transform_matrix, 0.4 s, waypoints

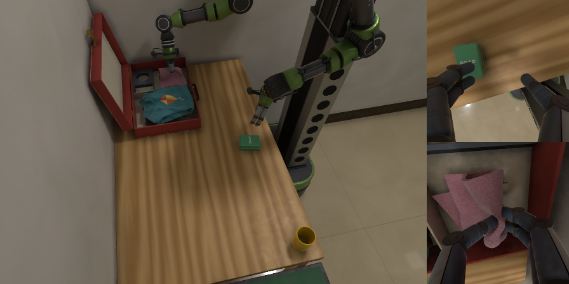R 543 -241 75, -1 -17 -98, 0 -98 17, 0, tips 0 -7 141, 12 10 145, -12 10 145. L 231 178 115, 25 -2 -97, -43 -90 -9, 70, tips 0 44 146, 12 -43 147, -12 -43 147. Base. Camera 591 953 1050, -13 -58 -80, -98 21 1
right matrix: 1.000 -0.001 -0.005 0.543 -0.002 -0.985 -0.174 -0.241 -0.005 0.174 -0.985 0.075; gripper: 0.000; thumb: 0.000 -0.007 0.141; index: 0.012 0.010 0.145; middle: -0.012 0.010 0.145
left matrix: 0.867 -0.433 0.247 0.231 -0.443 -0.896 -0.019 0.178 0.229 -0.093 -0.969 0.115; gripper: 0.070; thumb: 0.000 0.044 0.146; index: 0.012 -0.043 0.147; middle: -0.012 -0.043 0.147
base: 0.000 0.000 0.000

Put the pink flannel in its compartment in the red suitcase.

right matrix: 1.000 0.001 -0.008 0.545 -0.001 -0.974 -0.226 -0.256 -0.008 0.226 -0.974 0.056; thumb: 0.000 0.014 0.129; index: 0.012 -0.010 0.135; middle: -0.012 -0.010 0.135
left matrix: 0.867 -0.433 0.248 0.231 -0.443 -0.896 -0.019 0.178 0.230 -0.094 -0.969 0.115; index: 0.012 -0.042 0.147
